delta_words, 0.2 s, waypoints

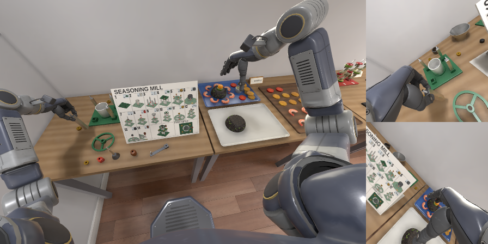R 196 281 434, 0 100 0, -41 0 91, 96, tips 15 -12 123, 21 106 124, 4 106 125, -13 107 122, -28 104 102. L -526 446 382, 8 100 2, 15 1 -99, 4, tips 17 -32 124, 17 -58 126, 7 -45 63, -10 -43 56, -22 -42 51. Base. Camera 622, 0 79 62, 100 0 0

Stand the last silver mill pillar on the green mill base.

R right 0 L left 32 down 18 away 35 tipleft 2 close 4t502485495i502514494m500500500r500500500l500500500 B500500500
